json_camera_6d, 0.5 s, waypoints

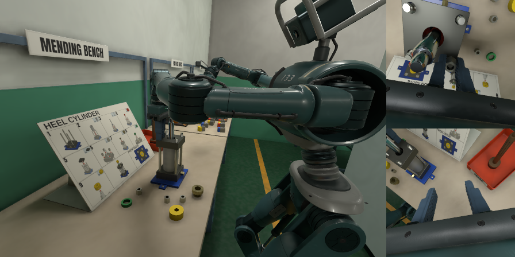R 8 -164 932, -58 81 -9, -52 -28 81, 49. L -123 27 697, -5 95 30, -26 27 -93, 17. Base. Camera 430, 5 -95 -30
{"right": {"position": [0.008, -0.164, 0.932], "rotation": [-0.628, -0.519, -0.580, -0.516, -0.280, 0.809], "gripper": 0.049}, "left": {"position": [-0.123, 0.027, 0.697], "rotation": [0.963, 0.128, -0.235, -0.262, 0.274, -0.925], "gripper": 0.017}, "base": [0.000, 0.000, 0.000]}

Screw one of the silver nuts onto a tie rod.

{"right": {"position": [0.007, -0.164, 0.933], "rotation": [-0.624, -0.523, -0.581, -0.516, -0.283, 0.809], "gripper": 0.049}, "left": {"position": [-0.127, 0.026, 0.698], "rotation": [0.741, 0.236, -0.629, -0.669, 0.179, -0.721], "gripper": 0.027}, "base": [0.000, 0.000, 0.000]}
